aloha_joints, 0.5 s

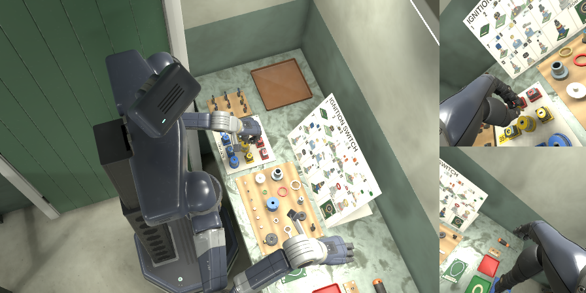R joints 92 80 -47 103 85 -97 5, 381 -446 444, 0 0 -100, 100 0 0, 96, tips 15 -12 123, 21 106 124, 4 106 125, -13 107 122, -28 104 102. L joints -17 -17 -10 121 -22 -70 29, 356 107 117, 3 1 -100, -100 -3 -3, 1, tips 15 -38 124, 24 -54 126, 6 -54 125, -10 -42 56, -22 -41 51. Torso joints 708. Base. Camera 23 -690 1838, 11 42 -90, 96 -29 -2
[-0.305, -0.300, -0.182, 2.117, -0.382, -1.226, 0.508, 0.01, 0.015, -0.038, 0.124, 0.024, -0.054, 0.126, 0.006, -0.054, 0.125, -0.010, -0.042, 0.056, -0.022, -0.041, 0.051, 1.609, 1.402, -0.818, 1.793, 1.485, -1.697, 0.079, 1.00, 0.015, -0.012, 0.123, 0.021, 0.106, 0.124, 0.004, 0.106, 0.125, -0.013, 0.107, 0.122, -0.028, 0.104, 0.102, 0.708, 0.000, 0.000, 0.000]

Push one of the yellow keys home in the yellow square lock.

[-0.337, -0.330, -0.254, 2.116, -0.467, -1.225, 0.610, 0.00, 0.016, -0.048, 0.121, 0.023, -0.049, 0.123, 0.006, -0.050, 0.123, -0.011, -0.042, 0.056, -0.021, -0.041, 0.051, 1.608, 1.403, -0.819, 1.793, 1.484, -1.697, 0.080, 1.00, 0.015, -0.012, 0.123, 0.021, 0.106, 0.124, 0.004, 0.106, 0.125, -0.013, 0.107, 0.122, -0.028, 0.104, 0.102, 0.708, 0.000, 0.000, 0.000]
